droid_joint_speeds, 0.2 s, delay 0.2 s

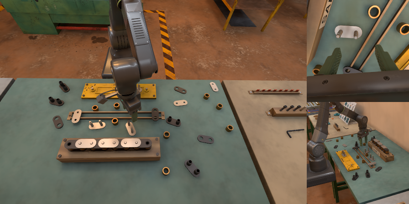R joints -18 30 95 0 55 75, 498 75 95, 0 0 -100, -84 -55 0, 64. Torso joints 441. Base. Camera 837 140 626, -60 5 -80, 2 100 5

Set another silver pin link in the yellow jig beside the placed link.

[0.02, 0.11, -0.01, 0.00, -0.11, 0.18, 0.42, 0.000, 0.000, 0.000, 0.00]
